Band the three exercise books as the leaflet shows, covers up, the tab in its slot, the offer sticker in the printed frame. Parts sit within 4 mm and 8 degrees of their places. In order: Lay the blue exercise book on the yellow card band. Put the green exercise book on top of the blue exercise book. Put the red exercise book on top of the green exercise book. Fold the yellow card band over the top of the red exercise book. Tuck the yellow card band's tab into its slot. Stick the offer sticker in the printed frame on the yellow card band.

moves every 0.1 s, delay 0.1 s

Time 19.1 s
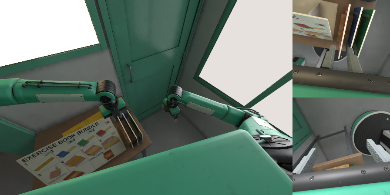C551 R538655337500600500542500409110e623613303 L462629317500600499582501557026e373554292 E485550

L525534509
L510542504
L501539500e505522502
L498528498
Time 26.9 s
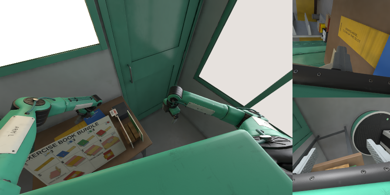C551 R538655337500600500542500409110e623612303 L369675331436547439534588532000e388585299 E485550

L510501497504493497518
L516503496506489495500
L521505496507486494512
L523506496508485494500
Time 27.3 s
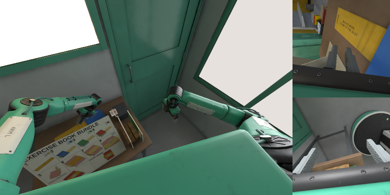C551 R538655337500600500542500409110e623612303 L374676330446554435534584542028e387585298 E485550

L523505497509484494512
L522505499509484494500e495500496
L522505500510484495513e495499497
L522505502510484496500
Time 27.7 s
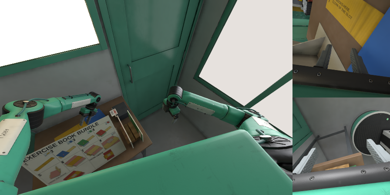C551 R538655337500600500542500409110e623612303 L384679330466566433529575559052e384586296 E485550

L520504503510484496511
L519505504510484496500
L518505505511484497512
L517505506511484498500
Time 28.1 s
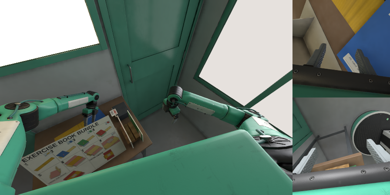C551 R538655337500600500542500409110e623612303 L392681332485577438517564575076e380586293 E485550

L516504507511484498512
L516504509511484499500
L515504510511484499510e494500496
L514505512511484500500e496499497
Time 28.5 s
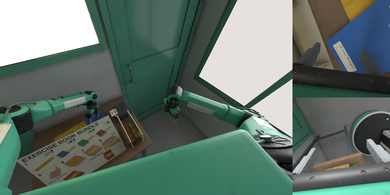C551 R538655337500600500542500409110e623612303 L399683336500586449498551586099e376586289 E485550

L513504513511484501500
L512504514511484501500
L511504514511484502500
L509504515510484503500
